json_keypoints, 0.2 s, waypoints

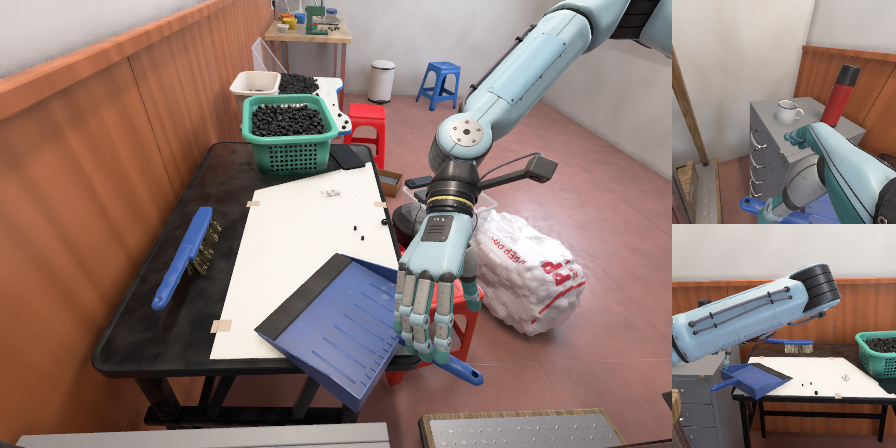R 256 406 156, -48 -22 -85, -68 70 20, 96, tips 15 -12 123, 21 106 124, 4 106 125, -13 107 122, -28 104 102. Camera 42 580 497, 77 -6 -64, -5 -100 4
{"arm": {"points": [313.3, 432.6, 258.3, 295.6, 365.4, 144.5, 216.3, 446.8, 168.1], "thumb": [14.9, -12.1, 123.1], "index": [21.1, 105.7, 124.2], "middle": [4.0, 106.4, 125.3], "ring": [-12.5, 106.7, 121.6], "little": [-28.1, 104.4, 102.2]}}

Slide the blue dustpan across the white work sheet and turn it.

{"arm": {"points": [324.9, 410.0, 248.5, 322.4, 349.0, 130.0, 230.8, 415.9, 154.2], "thumb": [14.9, -12.0, 123.1], "index": [21.1, 105.6, 124.2], "ring": [-12.6, 106.7, 121.6]}}
